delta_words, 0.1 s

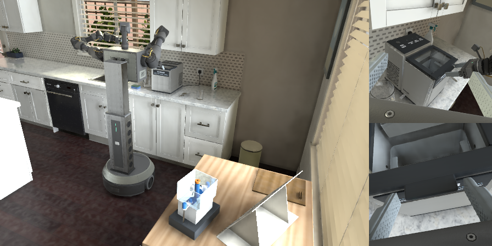R -244 658 2804, 29 67 69, 92 0 -40, 86. L -603 402 2894, 96 21 18, 19 0 -98, 110. Base. Camera 1016, 2 42 91, 100 -4 0

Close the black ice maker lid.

R left 2 up 33 near 5 tipnear 1 open 24 L near 1 B500500500
